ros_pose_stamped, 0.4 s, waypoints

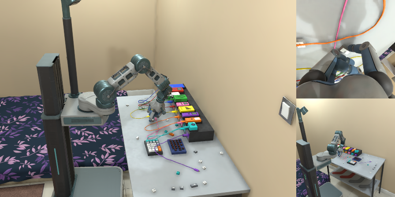R 465 93 22, -31 14 -94, -86 39 34, 0, tips 0 21 128, 22 0 158, 0 -19 95, -22 0 157. Base. Camera 322 -1707 1115, 6 89 -46, 100 -6 2
pose: {position: {x: 0.4655, y: 0.0934, z: 0.0220}, orientation: {x: 0.533, y: -0.828, z: -0.145, w: 0.094}}
gripper: {position: 0.0000}
thumb: {thumb_x: 0.0000, thumb_y: 0.0215, thumb_z: 0.1280}
index: {index_x: 0.0219, index_y: 0.0000, index_z: 0.1576}
middle: {middle_x: 0.0000, middle_y: -0.0187, middle_z: 0.0953}
ring: {ring_x: -0.0221, ring_y: 0.0000, ring_z: 0.1573}
base: {forward: 0.0000, left: 0.0000, turn_left: 0.000}

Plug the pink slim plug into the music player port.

pose: {position: {x: 0.4660, y: 0.0944, z: 0.0199}, orientation: {x: 0.533, y: -0.828, z: -0.145, w: 0.093}}
thumb: {thumb_x: 0.0000, thumb_y: 0.0274, thumb_z: 0.1216}
middle: {middle_x: 0.0000, middle_y: -0.0233, middle_z: 0.0980}
ring: {ring_x: -0.0222, ring_y: 0.0000, ring_z: 0.1572}
base: {forward: -0.0001, left: 0.0000, turn_left: 0.000}
